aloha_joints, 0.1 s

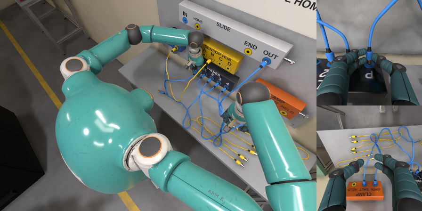R joints 95 105 -71 133 105 -84 -40, 336 -332 1054, 12 -1 -99, 0 100 -1, 24, tips 0 -21 145, 12 20 146, -12 20 146. L joints 90 30 -70 75 79 -87 -28, 535 21 909, 9 0 -100, 2 100 0, 8, tips 0 13 144, 12 -13 146, -12 -12 146. Torso joints 475. Base. Camera 11 -368 1675, 26 44 -86, 72 -68 -13
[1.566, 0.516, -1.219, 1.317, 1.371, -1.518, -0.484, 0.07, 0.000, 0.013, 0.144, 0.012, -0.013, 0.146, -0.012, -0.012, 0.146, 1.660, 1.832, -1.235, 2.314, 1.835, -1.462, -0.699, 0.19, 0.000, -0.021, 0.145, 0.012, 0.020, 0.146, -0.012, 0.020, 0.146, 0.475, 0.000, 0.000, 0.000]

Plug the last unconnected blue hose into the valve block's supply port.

[1.573, 0.494, -1.217, 1.237, 1.368, -1.506, -0.538, 0.00, 0.000, -0.017, 0.126, 0.012, 0.012, 0.133, -0.012, 0.014, 0.132, 1.658, 1.823, -1.237, 2.303, 1.832, -1.463, -0.702, 0.19, 0.000, -0.021, 0.145, 0.012, 0.020, 0.146, -0.012, 0.020, 0.146, 0.475, 0.000, 0.000, 0.000]
